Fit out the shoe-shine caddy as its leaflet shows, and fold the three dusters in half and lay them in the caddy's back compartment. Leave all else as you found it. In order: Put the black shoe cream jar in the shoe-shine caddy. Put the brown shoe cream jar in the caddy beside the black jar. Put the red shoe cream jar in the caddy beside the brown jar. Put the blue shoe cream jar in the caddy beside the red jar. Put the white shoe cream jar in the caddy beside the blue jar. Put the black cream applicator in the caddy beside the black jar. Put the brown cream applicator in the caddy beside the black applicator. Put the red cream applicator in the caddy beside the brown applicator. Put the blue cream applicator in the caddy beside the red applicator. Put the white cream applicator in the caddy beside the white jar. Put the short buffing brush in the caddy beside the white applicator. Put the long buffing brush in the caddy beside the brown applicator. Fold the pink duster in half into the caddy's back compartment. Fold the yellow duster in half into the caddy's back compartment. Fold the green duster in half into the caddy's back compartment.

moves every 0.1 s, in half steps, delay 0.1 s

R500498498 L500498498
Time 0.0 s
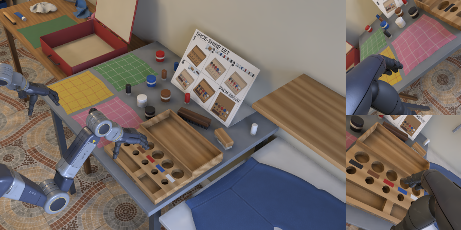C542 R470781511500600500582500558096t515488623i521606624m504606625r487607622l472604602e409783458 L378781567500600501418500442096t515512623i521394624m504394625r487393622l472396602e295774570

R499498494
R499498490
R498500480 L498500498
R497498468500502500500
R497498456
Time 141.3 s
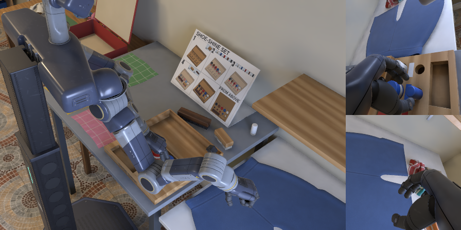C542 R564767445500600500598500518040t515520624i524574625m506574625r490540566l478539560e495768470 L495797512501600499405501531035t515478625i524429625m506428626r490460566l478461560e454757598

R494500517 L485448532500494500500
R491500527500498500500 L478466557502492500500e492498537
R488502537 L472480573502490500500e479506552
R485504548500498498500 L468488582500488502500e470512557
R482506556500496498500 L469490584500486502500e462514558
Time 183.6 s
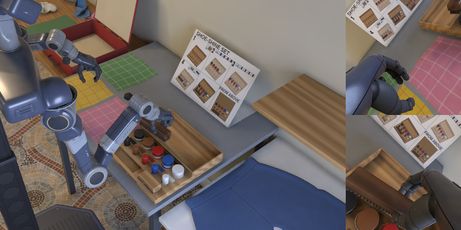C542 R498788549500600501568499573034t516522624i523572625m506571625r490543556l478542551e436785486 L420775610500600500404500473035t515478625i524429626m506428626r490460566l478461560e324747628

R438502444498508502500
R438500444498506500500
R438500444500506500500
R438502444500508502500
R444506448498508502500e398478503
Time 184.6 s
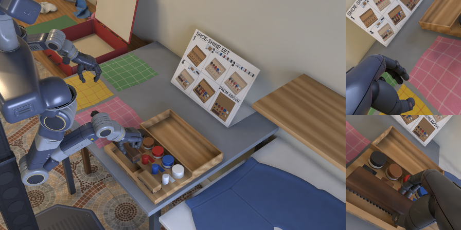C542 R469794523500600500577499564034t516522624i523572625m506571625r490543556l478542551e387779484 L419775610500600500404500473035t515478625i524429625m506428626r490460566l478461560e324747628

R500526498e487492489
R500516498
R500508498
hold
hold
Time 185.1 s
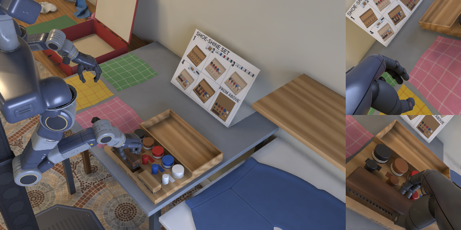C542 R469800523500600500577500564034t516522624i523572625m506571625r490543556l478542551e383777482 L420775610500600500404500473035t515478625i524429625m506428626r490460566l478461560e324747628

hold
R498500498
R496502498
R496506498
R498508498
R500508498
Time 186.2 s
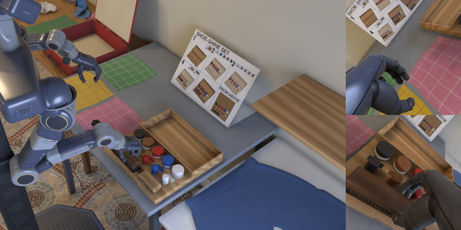C542 R469804524500600500577500564034t516522624i523572625m506571625r490543556l478542551e382776481 L420775610500600500404500473035t515478625i524429625m506428626r490460566l478461560e324747628

R500508498
R500508498
R500508498
R498506498
R498506498
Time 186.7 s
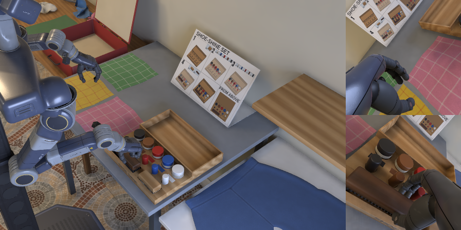C542 R469806524500600500577500564034t516522624i523572625m506571625r490543556l478542551e381776480 L420775610500600500404500473035t515478625i524429625m506428626r490460566l478461560e324747628

R500508498
R500506498
hold
hold
hold
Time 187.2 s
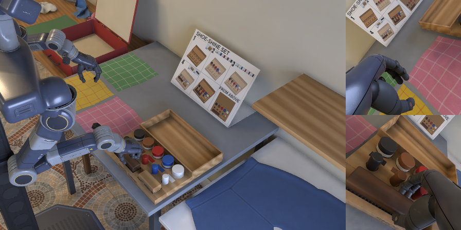C542 R469808524500600500577500564034t515522624i523572625m506571625r490543556l478542551e380775480 L420775610500600500404500473035t515478625i524429625m506428626r490460566l478461560e324747628

hold
hold
R500500498
hold
R500500498
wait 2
Rt501515497i500492499m500493498 Lt500507500i500492500m500493500
Rt500501500i500499500m500499500
Rt500499500i500502500m500501500
Rt500498500i499503500m500503500
Rt500497500i500504500m500504500
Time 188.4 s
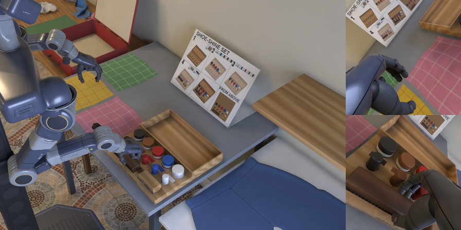C542 R469808524500600500577500564038t515520625i524573626m506572626r490543556l478542551e380775480 L420775610500600500404500473048t515484625i524421626m506422626r490460566l478461560e324747628

Rt500493500i500506500m500507500r500499502l500499501
Rt500495500i500504500m500504500r500497503l501497503
Ri500502500r500498506l501498505
Rr500499504
Rl500500502
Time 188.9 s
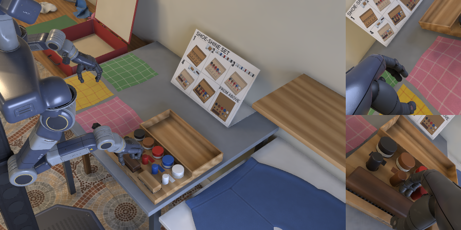C542 R469808524500600500577500564050t515514625i523579626m506579626r490540559l479539554e380775480 L420775610500600500404500473049t515485625i524421626m506421626r490460566l478461560e324747628

R500498498r500500502l500500502
R500494498t500501500 L500500498
R500486498r500500502 L500502498500498500500
R500476498r500500502l500500502 L500504498500496500500
R498464496r500500502 L502506498498494498500
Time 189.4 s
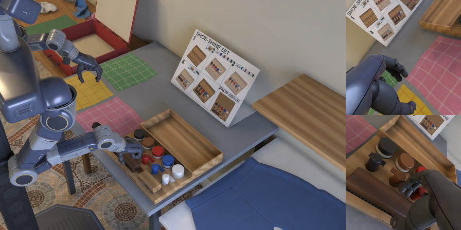C542 R469807524500600500577500564049t515515625i523579626m506579626r490541563l478539557e381776480 L420775610500600500404500472049t515485625i524421626m506421626r490460566l478461560e324747628

R498454496r500500502 L502510500498492498500
R498448500l501500501 L502512500498490498500
R498442504 L504514500498488498500
R494450519502502502500 L506516499498486498500
R488468541 L506518499498486500500
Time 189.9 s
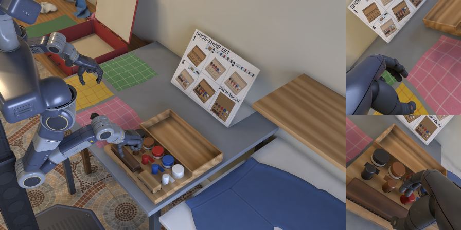C542 R469796524500600500577499564049t515515625i523579626m506579626r490540566l479539559e388779480 L420778610501600498406501466049t515485625i524421626m506421626r490460566l478461560e324751626

R482484558502500504500 L506520501498484498500
R479494569504500504500 L506522501496482498500
R480500573504502504500 L506524501496480498500
R480500573504502504500 L506526501496480496500
R478498573 L504528502496482496500
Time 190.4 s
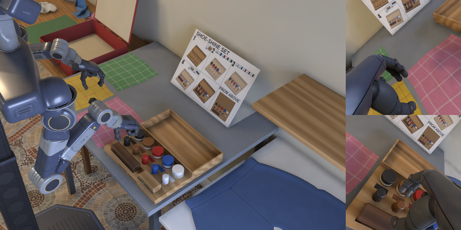C542 R464790540498600503578500563049t515515625i523579626m506579626r490541566l479539559e401784478 L423784611503600494414500450049t515485625i524421626m506421626r490460566l478461560e326757622

R478498573504500502500 L504528502498484498500
R478498573504500504500 L504532500498488498500
R478498573504502504500 L502540500498492500500
R479502571504502504500 L500544498500494500500
R481508564504500504500 L500542498
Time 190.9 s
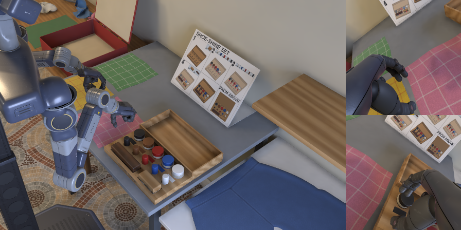C542 R459790559496600505578500562049t515515625i523579626m506579626r490541566l479539559e421787483 L424792611506599492421500439049t515485625i524421626m506421626r490460566l478461560e325762616

R485524548504500504500 L500538498
R493544525 L500534498
R497556506 L500530496
R498554498 L498526498
R500548496 L498522498
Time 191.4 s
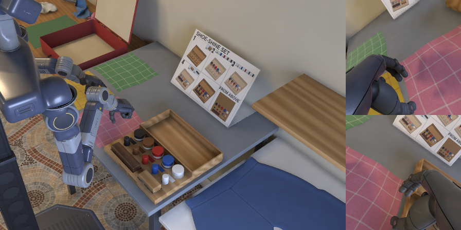C542 R455798572493599508579501562049t515515625i523579626m506579626r490541566l479539559e425787485 L424804611506600492422500438049t515485625i524421626m506421626r490460566l478461560e323763613

R500538498 L500516498
R500526498 L500510498
R500516498 L500508498
R500508498
hold
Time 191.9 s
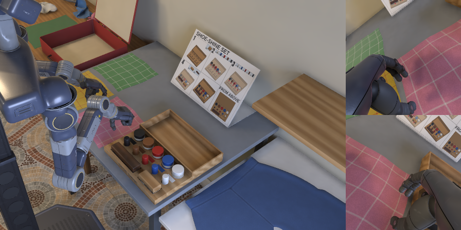C542 R455808572493599508579500562049t515515625i523579626m506579626r490541566l479539559e418787481 L424808611506600492422500438049t515485625i524421626m506421626r490460566l478461560e322763612

hold
R500500498
hold
R500502496 L500500498
R500504496 L500504498
R500510496 L500510496e501496506
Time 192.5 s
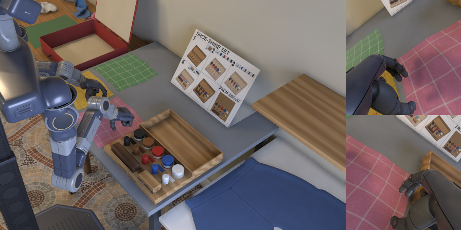C542 R455809572493599508579500562049t515515625i523579626m506579626r490541566l479539559e418787481 L424808611506600492422500438049t515485625i524421626m506421626r490460566l478461560e322763612

R500516496 L502518496e503492512
R500522496 L504522498e505492513
R500524496 L504522498498500500500e505494513
R500518496 L502518498e505496510
R500512496 L500512498e502500504
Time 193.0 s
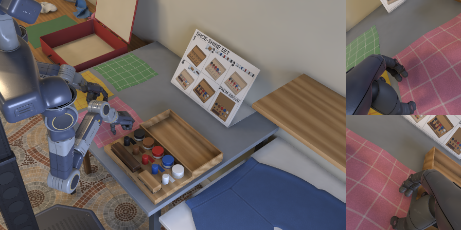C542 R456814572493599508579500562049t515515625i523579626m506579626r490541566l479539559e414786480 L425814611506599491422500438049t515485625i524421626m506421626r490460566l478461560e323762615

R500506498 L500506496e500502500
Le500502500
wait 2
R498500498 L500500498
R498502498
R498504498 L500502498
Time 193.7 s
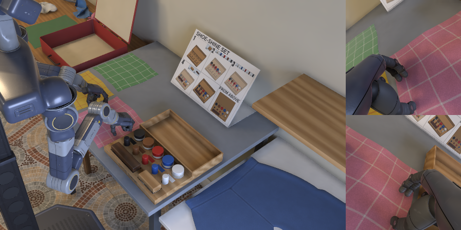C542 R456815572493599508579500562049t515515625i523579626m506579626r490541566l479539559e414787479 L425815611506599492422500438049t515485625i524421626m506421626r490460566l478461560e324762615

L500502498
R500502498 L500502498
R500502498 L500502496
R500502498 L500502496
R500504498
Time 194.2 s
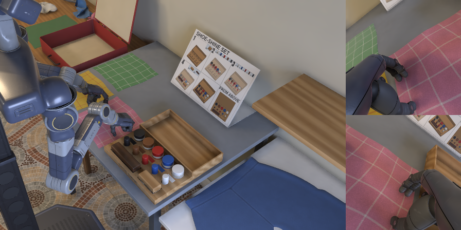C542 R455816572493599508579500562049t515515625i523579626m506579625r490541566l479539559e413787479 L425816611506599492422500438049t515485625i524421626m506421626r490460566l478461560e324762615

L500500498
R498502496500500500500
Rm500501500
hold
hold
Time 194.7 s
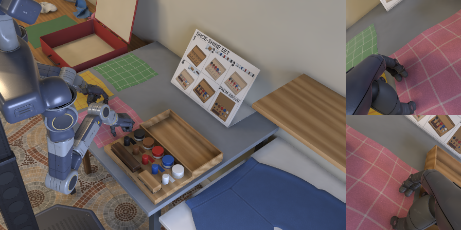C542 R455816572494599509579499562049t515515625i523579626m506579625r490541566l479539559e413786479 L425816611506599492422500438049t515485625i524421626m506421625r490460566l478461560e324762615

R500504498 L500502498
hold
Rm500501501
R498506498 L498504496
hold
L500504498
Rt499500500 L500504498
Rm500501502
L500506498
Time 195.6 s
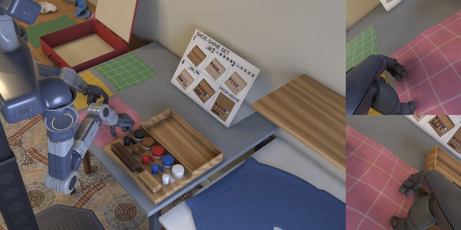C542 R456816572494599509579499562049t515515625i523579626m506578625r490541566l479539559e413786479 L425817611507599492422501438049t515485625i524421626m506422625r490460566l478461560e324762615

hold
hold
Lm500499501
Rm500502501
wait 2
Rt500504500i500496500m500496501 Lt500495500i500504500m500503501
R500506496500500500500t500505500i500495500m500495500 L498506496500500500500i500505500m500504501
R498506496502500498500t500505500i500495500 Lt500495500i500505500
Rt500505500i500494500m500497500 Lt500495500i500506500m500505500
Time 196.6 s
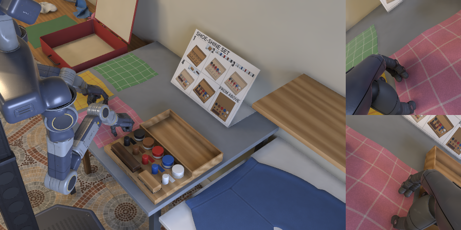C542 R456816572495599510579498562044t515517625i523575626m507577626r490541566l479539559e412786479 L425816611508599493422501438045t515484625i524425626m506422625r490460566l478461560e323762615

Ri500494500m500500499 Lt500495500i500506500
Rt500505500i500494500m500501500 Lt500495500i500506500
Rt500505500i500494500 Lt500494500i500506500
Rt500506500i500494500 Lt500493500i500506500
R502506500i500494500 Li500506500
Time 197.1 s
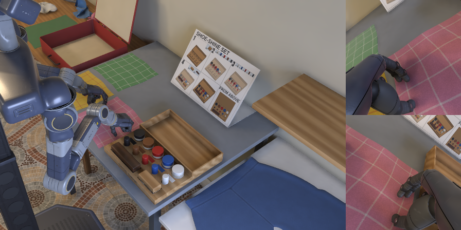C542 R455816571495599510579498562036t515520625i523566626m506576625r490541566l479539559e412786478 L425816611508599493422501438038t514481625i524434626m506422625r490460566l478461560e323762615

Rt500502500i500494500 Lt501498499i500506500m500501500
R502504500i500494500 L500506500i500506500
Ri500494500 Li500506500
R502506500i500494500 L500506500i500506500
Ri500494500 Li499506500
